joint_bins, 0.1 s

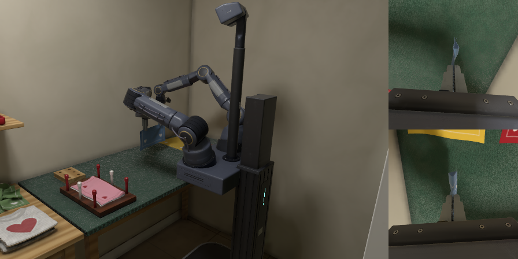R joints -9 52 5 66 -26 69 -77, 596 -125 197, 0 0 -100, -99 -17 0, 2. L joints 5 68 57 66 -68 88 -29, 570 29 197, 0 0 -100, 99 17 0, 2. Torso joints 572. Base. Camera -713 1190 680, 59 -76 -27, -78 -62 4

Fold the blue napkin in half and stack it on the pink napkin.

126 126 131 132 126 129 121 1 134 120 129 142 132 126 146 0 128 128 128 128
